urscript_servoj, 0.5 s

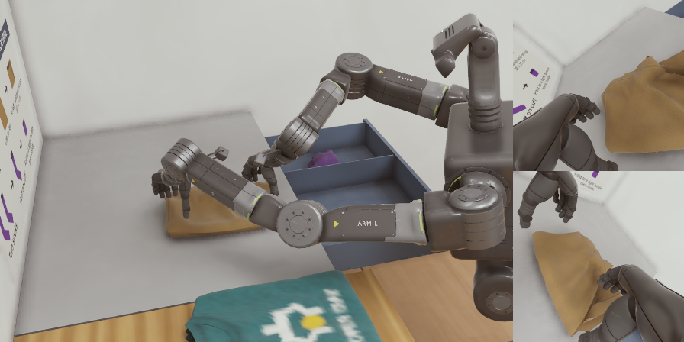R joints 111 11 -100 93 63 -97 110, 557 -17 905, 7 -4 -100, 87 -49 8, 82, tips 15 -2 124, 21 96 126, 4 95 125, -12 96 122, -28 96 107. L joints 87 5 -31 37 56 -73 -32, 737 81 905, 6 -6 -100, -68 73 -9, 81, tips 15 1 124, 21 -95 125, 4 -94 125, -13 -95 122, -27 -96 107. Torso joints 190. Base. Camera 122 1267 1746, 28 -82 -50, -95 -30 -5
servoj([1.9405, 0.1837, -1.7391, 1.6216, 1.0934, -1.6967, 1.9255]) # right
rq_move(36) # right
set_thumb([0.015, -0.002, 0.124]) # right
set_index([0.021, 0.096, 0.126]) # right
set_middle([0.004, 0.095, 0.125]) # right
set_ring([-0.012, 0.096, 0.122]) # right
set_little([-0.028, 0.096, 0.107]) # right
servoj([1.5115, 0.0899, -0.5488, 0.6404, 0.9714, -1.2697, -0.5577]) # left
rq_move(40) # left
set_thumb([0.015, 0.001, 0.124]) # left
set_index([0.021, -0.095, 0.125]) # left
set_middle([0.004, -0.094, 0.125]) # left
set_ring([-0.013, -0.095, 0.122]) # left
set_little([-0.027, -0.096, 0.107]) # left
set_torso([0.190])
set_base([0.000, 0.000, 0.0000])

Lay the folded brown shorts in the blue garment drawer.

servoj([1.8810, 0.1788, -1.7618, 1.5926, 1.0459, -1.6365, 1.9065]) # right
rq_move(23) # right
set_thumb([0.015, -0.004, 0.124]) # right
set_index([0.021, 0.097, 0.126]) # right
set_middle([0.004, 0.098, 0.125]) # right
set_ring([-0.013, 0.098, 0.122]) # right
set_little([-0.028, 0.098, 0.106]) # right
servoj([1.4417, 0.0835, -0.5741, 0.7024, 0.9132, -1.2262, -0.4603]) # left
rq_move(32) # left
set_thumb([0.015, 0.002, 0.124]) # left
set_index([0.021, -0.096, 0.125]) # left
set_middle([0.004, -0.097, 0.125]) # left
set_ring([-0.013, -0.097, 0.122]) # left
set_little([-0.027, -0.097, 0.106]) # left
